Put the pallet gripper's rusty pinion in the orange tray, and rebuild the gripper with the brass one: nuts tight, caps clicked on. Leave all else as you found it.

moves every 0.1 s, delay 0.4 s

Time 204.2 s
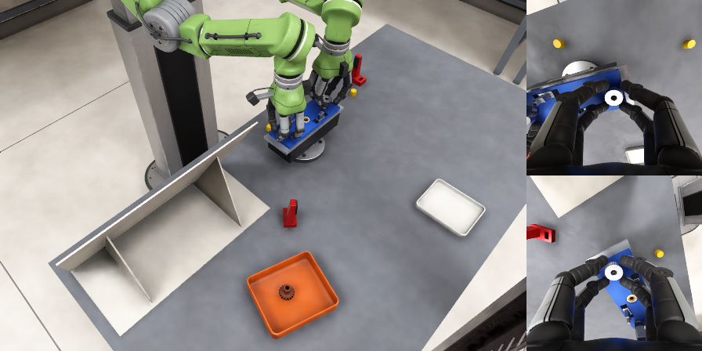C553 R515678418499600500457499590015t518484647i518516647m482516646r482484647e450631456 L543678446500600500582500557015t518516647i518485647m482485647r482516647e506625514

R499500501500446500500 L499499501500446500500
R500499501500447500500 L500499501500446500500
R499499501500446500500 L500499501499446499500
R499499501500446499500 L499500501500446500500
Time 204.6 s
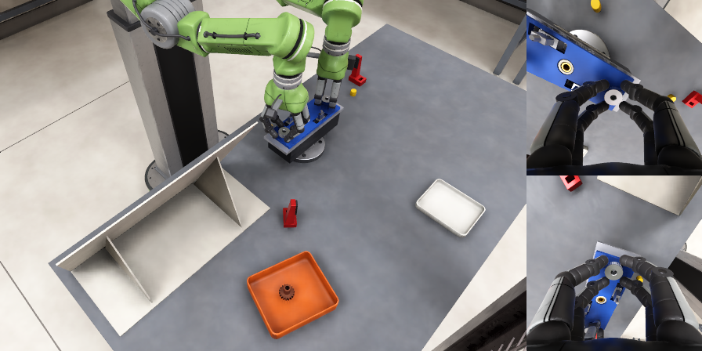C553 R515678418500600500405500532015t518484647i518516647m482516646r482484647e449629457 L543678446500600500517500599015t518516647i518485647m482485647r482516647e506628513

R499499501500446499500 L499499500500447500500
R499500500500447500500 L499499501500447500500
R500499500500458500500 L499499501500458500500
R499499501500479500500 L499500501500479500500
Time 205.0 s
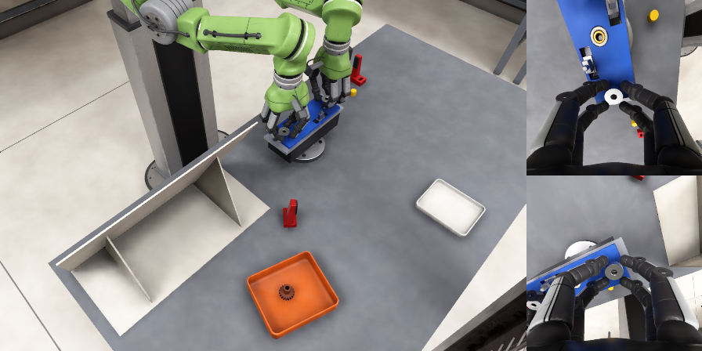C553 R515678418500600500411500454015t518484647i518516647m482516646r482484647e449627457 L543678447500600500441500581015t518516647i518485647m482485647r482516647e507630513

hold
hold
hold
hold
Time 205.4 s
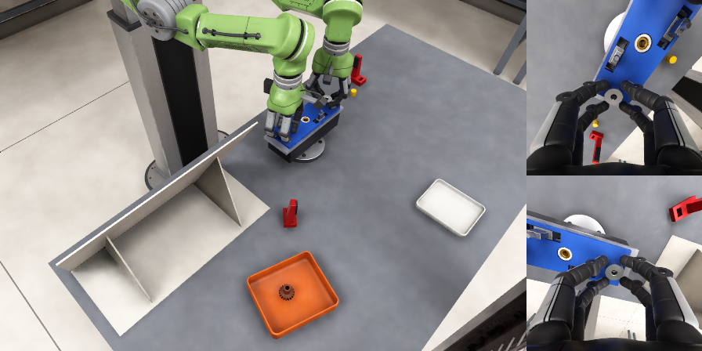C553 R515678418500600500459500409015t518484647i518516647m482516646r482484647e449624457 L543678446499600500404499527015t518516647i518485647m482485647r482516647e507632513

hold
R500500500
hold
R499500500
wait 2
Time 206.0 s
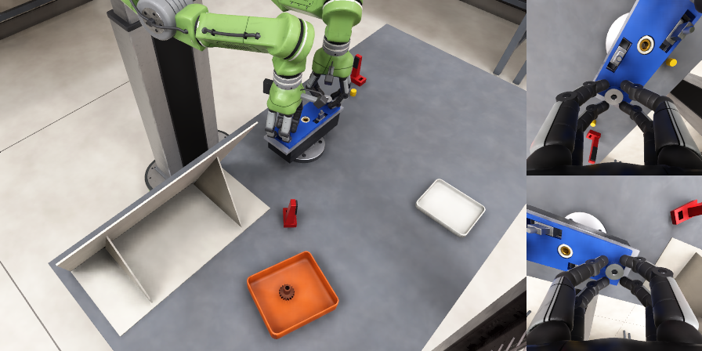C553 R515678418500600500460500408015t518484647i518516647m482516646r482484647e449624457 L543678446500600500403500526015t518516647i518485647m482485647r482516647e507632513

R499499501500501500500t500504500i500497500m500498500r500503500 L500499501500501500500t500496500i500504500m500503500r500496500
R499499501500502500500t500506500i500495500m500495500r500505500 L500499501500502500500t500494500i500506500m500505500r500494500
R500499501499503500500t500506500i500495500r500505500 L499499501499503499500t500494500i500506500m500505500r500494500
R500499501499507500500t500506500i500494500m500495500r500506500 L499499501500506499500t500494500i500506500m500505500r500494500
R499499501500524500500t500506500i500494500m500495500r500506500 L499499501500524500500t500494499i500507499m500505500r500494499
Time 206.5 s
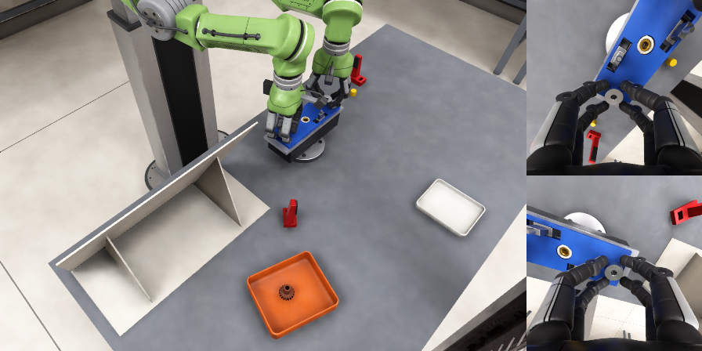C553 R515678418500600500460500409015t518485647i518515647m482516646r482484647e449624457 L543678446500600500403500526015t518516647i518485647m482485647r482516647e507632513

R499500501500542500500i500494500m500495500r500506500 L500499501500543500500t500494499m500505500r500495499
R499500501500552500500t500502499m500495500 L500500501500552500500t500496498i500507497m500504498r500495498
R499500501500554500500t500506497i500494497m500495498r500506497 L499500501500553500500t500491496i500515493m500512494r500487494
R499500500500554500500t500512494i500486492m500487493r500514492 L499499501500554500500t500485492i500523487m500519489r500479488e500491500
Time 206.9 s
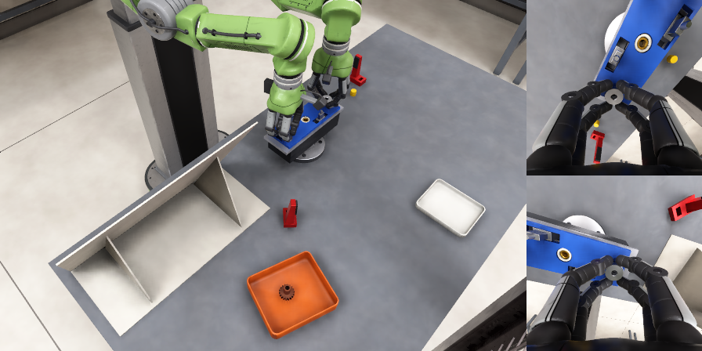C553 R515678418500600500451500413001t518492647i518509647m482510647r482491647e449625457 L543678446500600500406500535003t518509647i518491648m482491647r482509647e507632513

R499500500500554500500t500518491i500479488m500480488r500521488 L500499501500554500500t500485491i500524486m500521488r500477487
R499499501499554500500t500518491i500478488m500479488r500522488 L499499501500554500500t499485492i500524487
R499498501499554500500i500478488r500521488 L499498501500554500500t499488494
R499498501500554500500 L499498501500554500500r500480489
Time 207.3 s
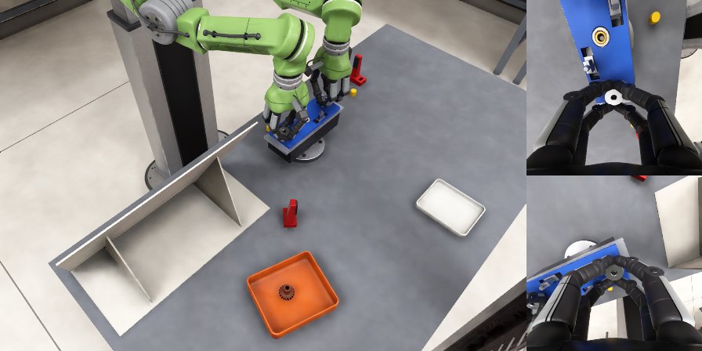C553 R515678418500600500405500470000t519493647i518506647m482507647r482494647e449627457 L543678446500600500456500590000t519505646i518493647m482494646r482506646e506630513

R499498500500554500500 L499498501500554500500
R499498501500554500500 L499498501500554500500
R499499501500554500500 L499498501500554500500r500479488
R499499501500554500500 L499498501500554499500i500524487e500490500
